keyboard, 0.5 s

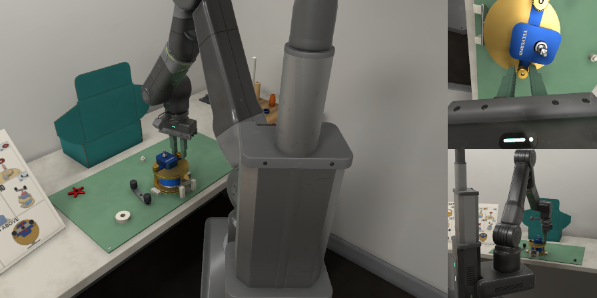R -131 614 960, 0 100 0, -91 0 42, 21. Base. Camera 703, 1 53 85, 100 -2 0

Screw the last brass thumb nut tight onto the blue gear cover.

> q60
